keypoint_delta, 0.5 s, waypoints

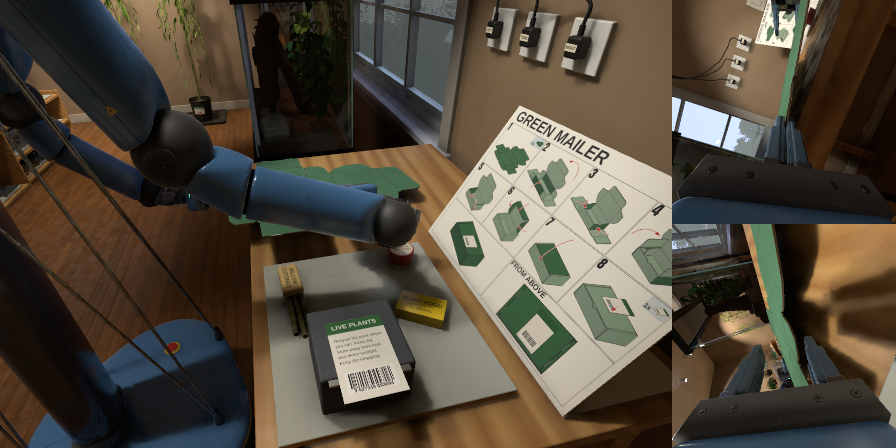R 7 399 660, -31 37 87, 7 93 -37, 56. L -279 458 843, 100 -4 -5, 3 99 -16, 3. Base. Camera 1239, -2 56 83, 100 3 0

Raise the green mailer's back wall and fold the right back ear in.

R493508525501538485495464515 L500499500500495501500504500 B500500500
